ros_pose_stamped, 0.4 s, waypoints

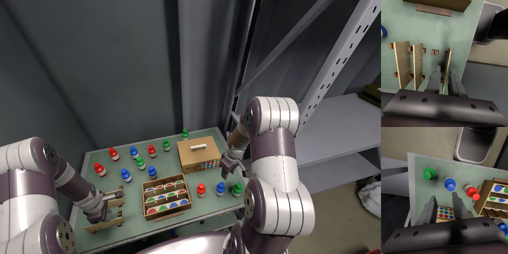R 366 -289 201, 0 0 -100, -36 93 0, 38. L 348 267 119, 1 -1 -100, -100 2 -1, 22. Base. Camera 22 -20 877, 70 -18 -69, -25 -97 0
right_pose: {position: {x: 0.3656, y: -0.2892, z: 0.2012}, orientation: {x: -0.184, y: 0.983, z: -0.002, w: 0.000}}
right_gripper: {position: 0.0378}
left_pose: {position: {x: 0.3477, y: 0.2671, z: 0.1185}, orientation: {x: -0.701, y: 0.713, z: -0.006, w: 0.000}}
left_gripper: {position: 0.0217}
base: {forward: 0.0000, left: 0.0000, turn_left: 0.000}

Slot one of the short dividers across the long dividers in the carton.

right_pose: {position: {x: 0.3661, y: -0.2894, z: 0.2008}, orientation: {x: -0.176, y: 0.984, z: -0.003, w: 0.002}}
left_pose: {position: {x: 0.3374, y: 0.3008, z: 0.1183}, orientation: {x: -0.711, y: 0.703, z: -0.001, w: 0.003}}
base: {forward: -0.0003, left: 0.0000, turn_left: 0.000}
